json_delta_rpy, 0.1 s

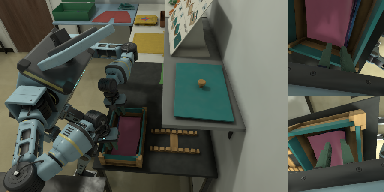R 418 -293 80, 21 1 -98, -98 -5 -21, 22. L 408 -75 80, 22 2 -98, -97 -4 -22, 20. Base. Camera 657 -771 910, -12 71 -70, 99 14 -3

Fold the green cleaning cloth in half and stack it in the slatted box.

{"right": {"position": {"x": 1.2, "y": 0.0, "z": 9.9}, "rotation": {"roll": 0.3, "pitch": 1.4, "yaw": 0.0}, "grip": 0.23}, "left": {"position": {"x": 1.0, "y": 0.3, "z": 9.7}, "rotation": {"roll": -0.1, "pitch": 1.7, "yaw": -0.1}, "grip": 0.23}}
